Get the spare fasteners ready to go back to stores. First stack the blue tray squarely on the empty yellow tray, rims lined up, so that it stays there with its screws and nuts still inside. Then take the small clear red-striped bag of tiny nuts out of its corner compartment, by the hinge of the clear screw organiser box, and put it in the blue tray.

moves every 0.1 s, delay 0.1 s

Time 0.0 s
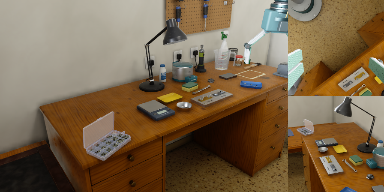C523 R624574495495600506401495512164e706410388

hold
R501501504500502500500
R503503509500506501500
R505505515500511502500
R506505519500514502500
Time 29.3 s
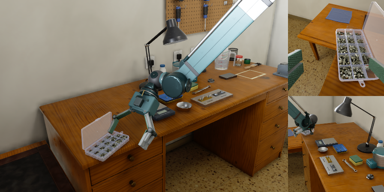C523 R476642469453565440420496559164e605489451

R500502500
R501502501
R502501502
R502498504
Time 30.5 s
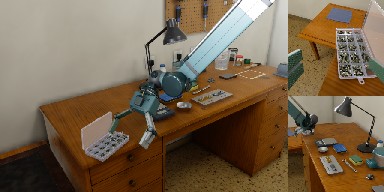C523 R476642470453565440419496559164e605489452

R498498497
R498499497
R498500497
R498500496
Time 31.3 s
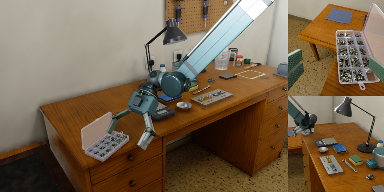C523 R475642468453565440420496559164e605488450

hold
hold
R501501501
R502501503
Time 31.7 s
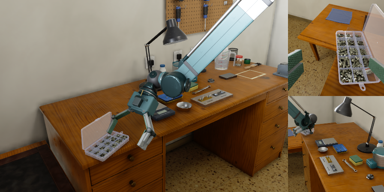C523 R475642467453565440420496559164e605488450

R502501504
R502501504
R503502504
R502501503
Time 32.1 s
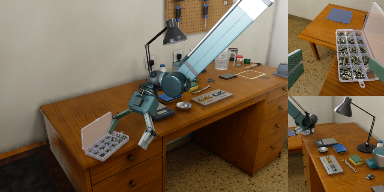C523 R475642469453565440419496559164e605489451

hold
hold
R506491501
R511482502500501499460
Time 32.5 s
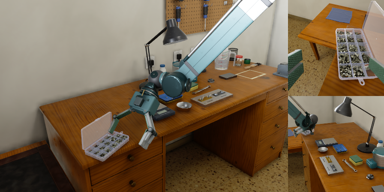C523 R476642469453565440419496559164e605489452

R511477504500505497460
R507480505501509494460
R502487504501512493500
R496495503501514492460
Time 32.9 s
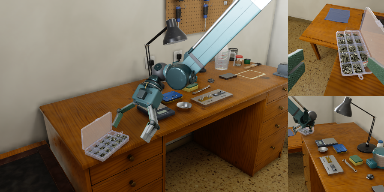C523 R480634471452567444424500565150e610479449

R494499503501515491460
R494499503502515490460
R494499503502515491460
R495499503502515491460
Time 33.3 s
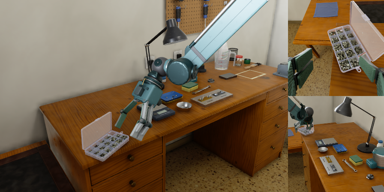C523 R478633473451575455441508580123e612473444

R495500504502515491460
R494500502502515491460
R495499502502515491460
R495499503502515491460
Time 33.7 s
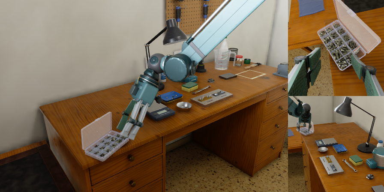C523 R476632474453582468462514591084e612469439

R495499503502515490460
R495500503502514490477
R495499503502515491500
R495499503502515491500
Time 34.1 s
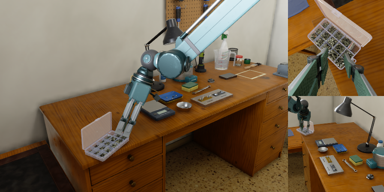C523 R473632475460589480485516598044e610467434

R495499502503515491500
R495500503502515491500
R495500502502514491500
R494500503502515491500
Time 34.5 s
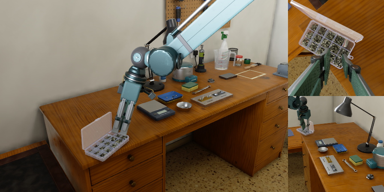C523 R471632477469595490510514599032e608468429

R495499503502515491500
R495499503502514491500
R495499502502514491500
R494500503502514491500
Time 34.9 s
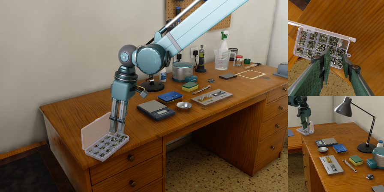C523 R469631478482598498533508594032e603472427

R494500503501512492500
R494500503501509494500
R493501504501506496500
R492503505500503497500
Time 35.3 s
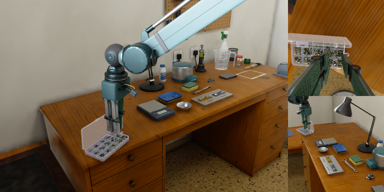C523 R466631479494600502551502586032e598478426

R491503506499501498500
R491503507499501498500
R491502507499500498500
R491503506
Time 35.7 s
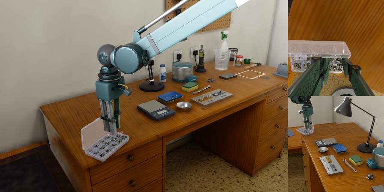C523 R462632482499600501554500584032e594485427

R496503502500500500500
R500503499500500500500
R501502499
hold
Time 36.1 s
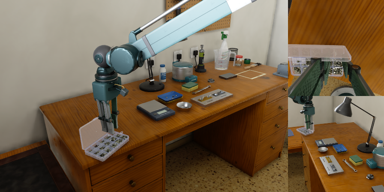C523 R460633483501600500554500584032e592489428

hold
hold
R500504500
R500508500
R500509501
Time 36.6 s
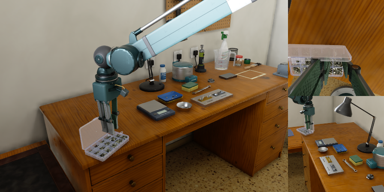C523 R460634483500600500553500585032e592489428

R501511501500500500500
R501513501
R501513501500500498489
R500513502
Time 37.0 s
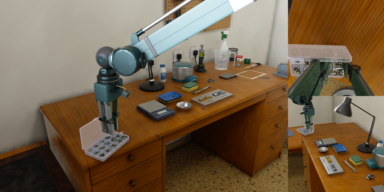C523 R461635483497600500553502585032e593488429

hold
hold
hold
hold
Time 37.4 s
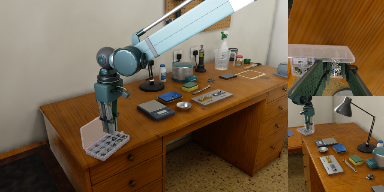C523 R460635483497600500553502585022e593488429

R501512502500501497491
hold
hold
hold
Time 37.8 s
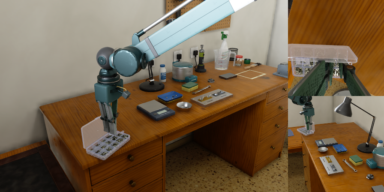C523 R461635483497600500553501585013e593488428

R500511503500500497495
hold
R501511502499501497500
hold
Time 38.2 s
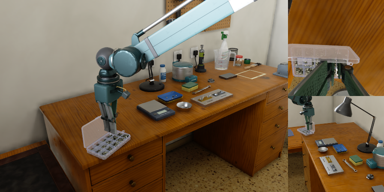C523 R460635483497600501553501585005e593488428

hold
R500505501
R500500500
R500497500
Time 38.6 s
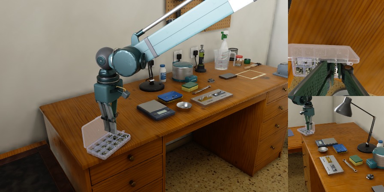C523 R461635483498600501553500585006e593488428

R501496500499500498526
R505497498500501499500
R509499496
R510500499500501500500
